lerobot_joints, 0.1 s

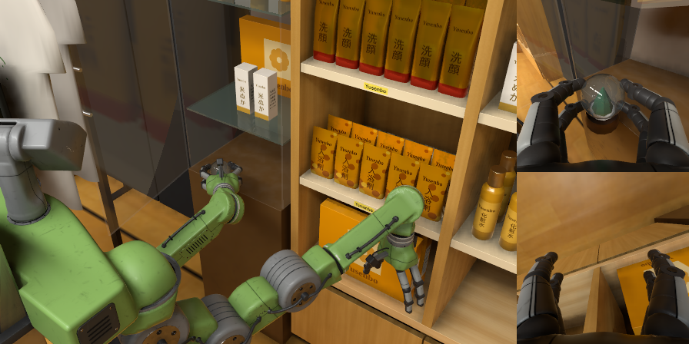R joints 20 49 41 18 127 139 37, 643 -401 637, 0 0 -100, 34 94 0, 126, tips 18 -74 147, 18 74 147, -18 74 147, -18 -74 147. L joints -21 14 33 70 85 91 -59, 696 200 700, 68 70 -21, 72 -69 0, 47, tips 19 31 146, 18 -32 146, -18 -30 146, -18 30 146. Torso joints 316. Camera -274 -754 1638, 63 52 -57, 62 -78 -3
{"right_j1.pos": 20.0, "right_j2.pos": 49.0, "right_j3.pos": 41.4, "right_j4.pos": 18.2, "right_j5.pos": 127.1, "right_j6.pos": 138.9, "right_j7.pos": 36.9, "right_grip.pos": 100, "right_thumb_x.pos": 18.4, "right_thumb_y.pos": -73.8, "right_thumb_z.pos": 146.7, "right_index_x.pos": 18.4, "right_index_y.pos": 73.7, "right_index_z.pos": 146.7, "right_middle_x.pos": -18.4, "right_middle_y.pos": 73.7, "right_middle_z.pos": 146.7, "right_ring_x.pos": -18.4, "right_ring_y.pos": -73.7, "right_ring_z.pos": 146.7, "left_j1.pos": -21.4, "left_j2.pos": 14.0, "left_j3.pos": 32.7, "left_j4.pos": 70.2, "left_j5.pos": 84.7, "left_j6.pos": 90.7, "left_j7.pos": -58.7, "left_grip.pos": 37, "left_thumb_x.pos": 18.9, "left_thumb_y.pos": 31.1, "left_thumb_z.pos": 146.3, "left_index_x.pos": 18.4, "left_index_y.pos": -31.9, "left_index_z.pos": 146.2, "left_middle_x.pos": -18.4, "left_middle_y.pos": -30.4, "left_middle_z.pos": 146.2, "left_ring_x.pos": -18.4, "left_ring_y.pos": 30.2, "left_ring_z.pos": 146.1, "t1.pos": 315.6}

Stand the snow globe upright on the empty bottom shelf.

{"right_j1.pos": 20.0, "right_j2.pos": 49.4, "right_j3.pos": 41.6, "right_j4.pos": 17.9, "right_j5.pos": 126.8, "right_j6.pos": 139.2, "right_j7.pos": 36.6, "right_grip.pos": 100, "right_thumb_x.pos": 18.4, "right_thumb_y.pos": -73.8, "right_thumb_z.pos": 146.7, "right_index_x.pos": 18.4, "right_index_y.pos": 73.6, "right_index_z.pos": 146.7, "right_middle_x.pos": -18.4, "right_middle_y.pos": 73.6, "right_middle_z.pos": 146.7, "right_ring_x.pos": -18.4, "right_ring_y.pos": -73.6, "right_ring_z.pos": 146.7, "left_j1.pos": -21.5, "left_j2.pos": 14.2, "left_j3.pos": 32.8, "left_j4.pos": 70.5, "left_j5.pos": 84.6, "left_j6.pos": 91.0, "left_j7.pos": -59.5, "left_grip.pos": 26, "left_thumb_x.pos": 18.5, "left_thumb_y.pos": 8.1, "left_thumb_z.pos": 138.9, "left_index_x.pos": 18.4, "left_index_y.pos": 1.5, "left_index_z.pos": 134.8, "left_middle_x.pos": -18.4, "left_middle_y.pos": 2.1, "left_middle_z.pos": 134.0, "left_ring_x.pos": -18.4, "left_ring_y.pos": -2.0, "left_ring_z.pos": 134.7, "t1.pos": 306.6}
